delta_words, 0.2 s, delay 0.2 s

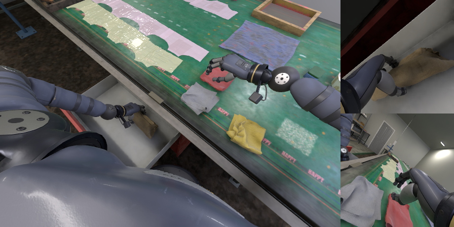R 166 411 389, -42 83 36, -64 -55 54, 21, tips 15 29 124, 23 65 125, 6 65 125, -10 40 66, -21 39 60. L -192 743 369, 5 100 1, -67 4 -74, 72, tips 15 -3 124, 24 -90 126, 6 -91 126, -10 -41 65, -22 -40 57. Base. Head 22 62. Camera 1348, 0 88 47, 100 0 0

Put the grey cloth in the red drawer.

Rt500500500i500500500m500500500r500500500l501500499 L left 1 up 1 tipaway 0 close 1t500501500i500501500m500500500r500500500l500500502
